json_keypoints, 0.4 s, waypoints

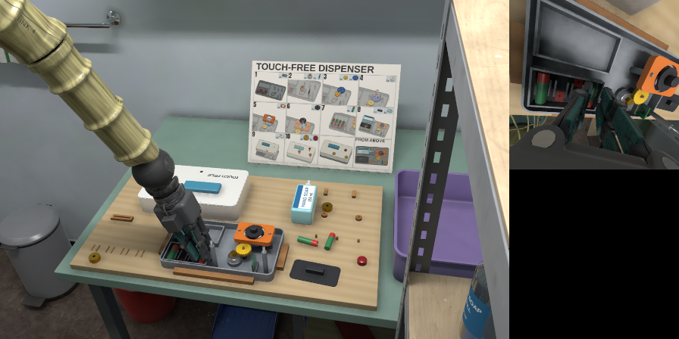R 536 -498 62, -6 -30 -95, -17 -94 30, 18. Base. Camera -252 -736 866, 80 10 -59, 6 -99 -8
{"arm": {"points": [543.0, -462.3, 175.9, 539.6, -480.4, 55.8, 533.1, -515.8, 67.2]}, "base": [0.0, 0.0, 0.000]}

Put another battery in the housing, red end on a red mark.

{"arm": {"points": [543.5, -463.9, 242.2, 539.5, -482.6, 122.3, 533.1, -517.9, 133.9]}, "base": [0.7, 0.1, 0.000]}
